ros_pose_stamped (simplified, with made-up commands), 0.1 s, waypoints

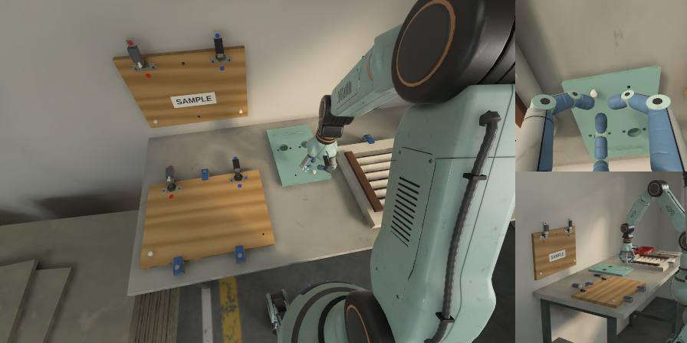R 434 -73 68, 1 1 -100, 63 78 1, 22, tips 0 -19 132, 17 10 133, -17 10 133. Base. Camera 42 198 679, 55 -10 -83, -17 -98 0
pose: {position: {x: 0.4345, y: -0.0730, z: 0.0683}, orientation: {x: 0.333, y: 0.943, z: 0.006, w: 0.005}}
gripper: {position: 0.0222}
thumb: {thumb_x: 0.0000, thumb_y: -0.0190, thumb_z: 0.1322}
index: {index_x: 0.0165, index_y: 0.0096, index_z: 0.1325}
middle: {middle_x: -0.0167, middle_y: 0.0095, middle_z: 0.1327}
base: {forward: 0.0000, left: 0.0000, turn_left: 0.000}

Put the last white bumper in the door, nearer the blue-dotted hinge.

pose: {position: {x: 0.4393, y: -0.0861, z: 0.0463}, orientation: {x: 0.333, y: 0.943, z: 0.003, w: 0.005}}
gripper: {position: 0.0218}
thumb: {thumb_x: 0.0000, thumb_y: -0.0189, thumb_z: 0.1321}
index: {index_x: 0.0168, index_y: 0.0097, index_z: 0.1327}
middle: {middle_x: -0.0162, middle_y: 0.0088, middle_z: 0.1320}
base: {forward: 0.0000, left: 0.0002, turn_left: 0.000}
